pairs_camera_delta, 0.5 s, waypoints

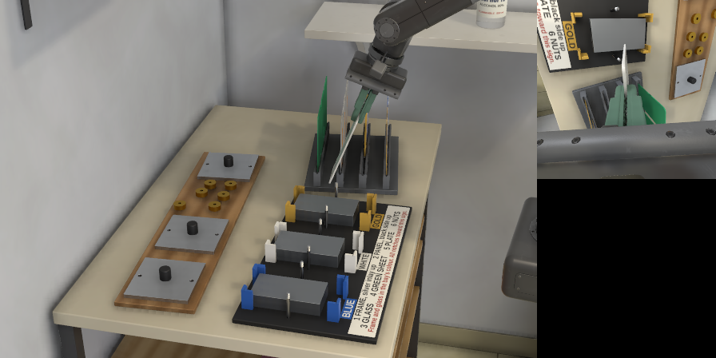R 180 -128 1792, -31 79 53, -93 -37 0, 2. Base. Camera 948, -2 -88 -47

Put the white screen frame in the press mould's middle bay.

position x=-37 y=+126 z=-117 rotation rx=+1.3 ry=-16.7 rz=+23.0 grip=-1
